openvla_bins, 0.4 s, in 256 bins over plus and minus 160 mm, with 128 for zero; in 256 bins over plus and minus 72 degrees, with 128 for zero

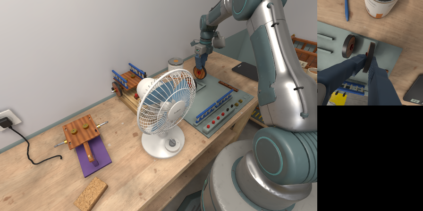R 260 -236 954, 4 72 70, 76 -48 45, 11. Base. Camera 658, -4 -71 -70

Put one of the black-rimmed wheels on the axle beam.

75 117 66 124 108 104 20 128 128 128
